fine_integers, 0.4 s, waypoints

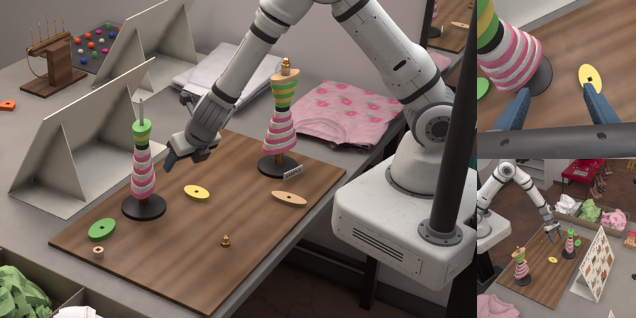R 514 311 158, 53 -9 -84, -17 -98 0, 66. Camera -638 1394 1144, 57 -63 -52, -73 -69 4
51417,31132,15751,29585,-2607,8649,6593

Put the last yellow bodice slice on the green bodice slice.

53484,23440,6793,30546,1499,8413,6593
